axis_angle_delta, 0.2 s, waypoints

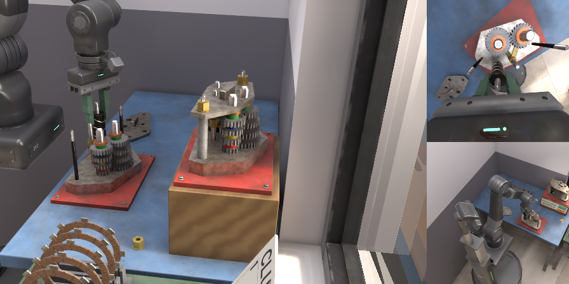R 370 -133 135, 0 0 -100, -51 -86 0, 33. Base. Camera 748 -1104 566, -10 90 -44, 99 12 3

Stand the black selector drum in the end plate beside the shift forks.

position: -0.1 0.0 -0.3; gripper: 0.0
base: 0.0 0.0 0.0
